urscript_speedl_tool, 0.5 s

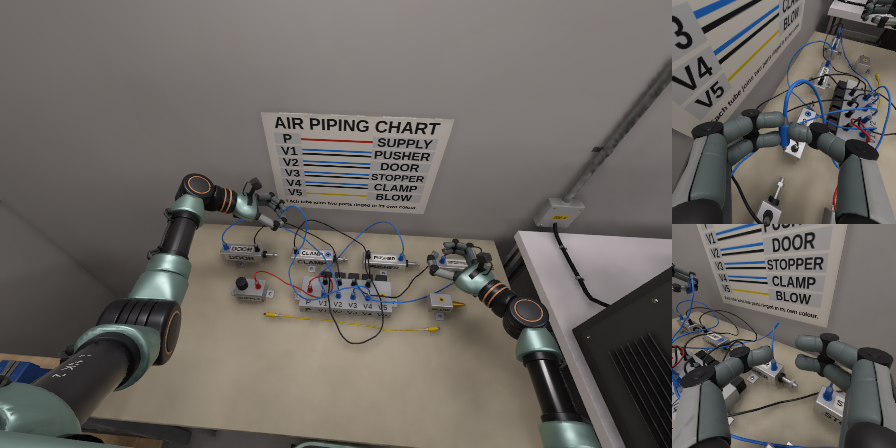R 260 599 440, -49 17 86, 87 -1 50, 21, tips 0 -20 130, 12 19 131, -12 19 131. L -139 586 548, 78 57 26, 31 0 -95, 3, tips 0 11 128, 12 -8 130, -12 -10 130. Base. Camera 769, 0 75 66, 100 0 0

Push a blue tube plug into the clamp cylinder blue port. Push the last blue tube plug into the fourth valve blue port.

speedl(in_tool([0.000, 0.000, -0.001, 0.00, 0.00, 0.00]), a=5) # right
rq_move(211) # right
set_thumb([0.000, 0.000, 0.000]) # right
set_index([0.000, 0.000, 0.000]) # right
set_middle([0.000, 0.000, 0.000]) # right
speedl(in_tool([0.027, 0.105, 0.199, 0.56, 0.65, -0.27]), a=5) # left
rq_move(255) # left
set_thumb([0.000, 0.000, 0.000]) # left
set_index([0.000, 0.000, 0.000]) # left
set_middle([0.000, 0.000, 0.000]) # left
set_base([0.000, 0.000, 0.000])
